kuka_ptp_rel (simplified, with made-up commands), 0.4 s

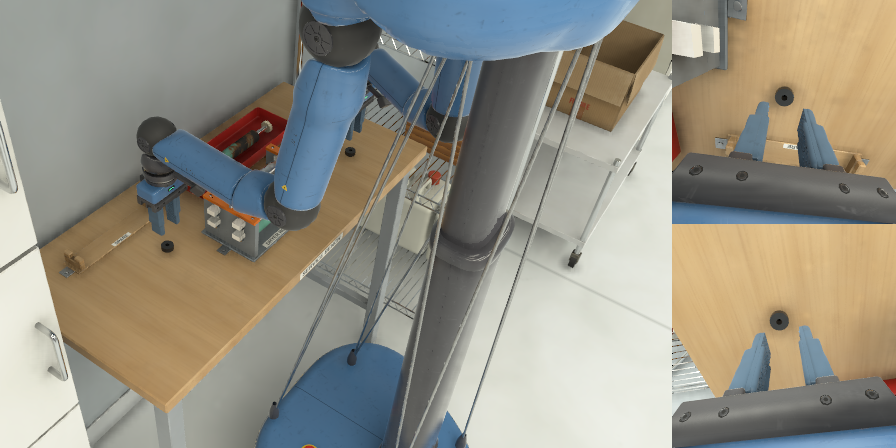R joints 24 -12 106 1 -94 -24, 335 -326 901, 0 1 -100, 0 100 1, 34. L joints -1 4 90 0 -94 1, 459 207 902, 0 0 -100, 0 100 0, 34. Torso joints 838. Base. Camera -388 1014 1992, 35 -64 -68, -83 -55 9

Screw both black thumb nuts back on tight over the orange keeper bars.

R: PTP_REL {A1 0.67, A2 0.28, A3 -0.58, A4 0.00, A5 0.24, A6 -0.67}
L: PTP_REL {A1 0.09, A2 0.28, A3 -0.69, A4 -0.03, A5 0.36, A6 -0.09}
